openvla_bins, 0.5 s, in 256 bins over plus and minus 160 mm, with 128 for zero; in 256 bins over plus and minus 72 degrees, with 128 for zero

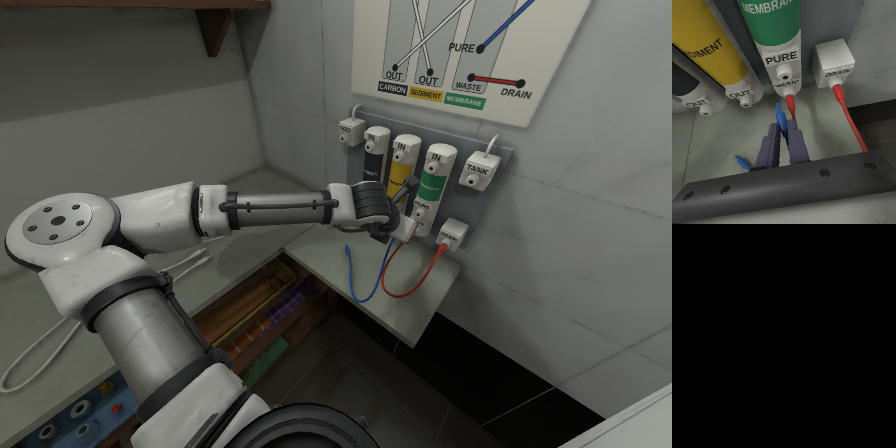R 150 15 591, 44 20 87, 77 42 -48, 12. Base. Head -19 41. Camera 553, 0 -75 -66

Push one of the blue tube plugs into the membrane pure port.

142 122 132 128 130 129 0 128 128 128 128 128
